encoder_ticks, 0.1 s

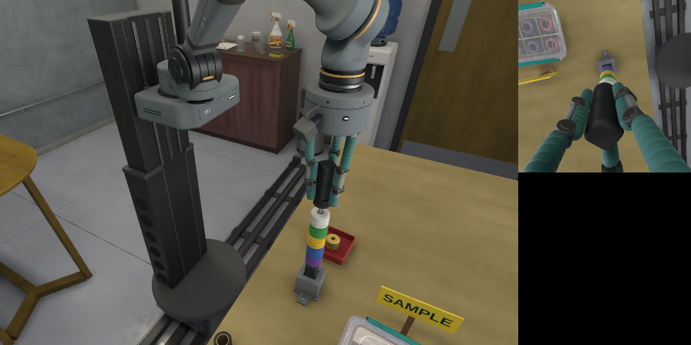R joints 35 -16 32 85 -21 73 -159, 573 -230 305, 1 -1 -100, -87 -49 0, 33. Torso joints 870. Camera 675 -681 654, -39 73 -57, 88 47 0
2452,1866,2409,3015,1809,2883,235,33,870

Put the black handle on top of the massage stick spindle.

2446,1855,2403,3054,1823,2848,258,28,870
